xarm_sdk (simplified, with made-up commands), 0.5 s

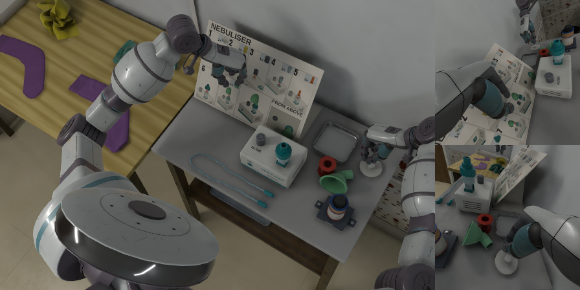R 805 -21 856, -27 3 -96, 8 100 1, 0, tips 21 52 153, 25 66 155, 9 53 89. L 636 410 1007, 0 -1 -100, -82 57 0, 5, tips 21 -40 153, 24 -76 155, 9 -54 93. Base. Camera 102 -289 2220, 26 41 -88, 74 -66 -9
right.set_servo_cartesian([804.9, -20.8, 855.7, 179.6, -15.9, 175.7])
right.set_gripper_position(0)
right.move_thumb(21.0, 52.2, 152.6)
right.move_index(24.8, 66.0, 154.9)
right.move_middle(8.8, 53.3, 88.8)
left.set_servo_cartesian([636.4, 410.4, 1007.3, -179.8, -0.2, -125.0])
left.set_gripper_position(34)
left.move_thumb(21.1, -40.1, 153.3)
left.move_index(23.6, -76.2, 154.8)
left.move_middle(8.9, -54.2, 93.1)
base.move(0.0, 0.0, 0.0)

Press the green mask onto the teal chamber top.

right.set_servo_cartesian([782.0, -15.0, 857.5, 174.7, -11.1, 163.7])
right.set_gripper_position(185)
right.move_thumb(20.9, 25.6, 153.1)
right.move_index(22.4, 89.9, 155.5)
right.move_middle(8.8, 54.3, 91.8)
left.set_gripper_position(35)
left.move_thumb(21.1, -40.2, 153.3)
left.move_index(23.4, -76.4, 155.2)
left.move_middle(8.9, -54.2, 93.2)
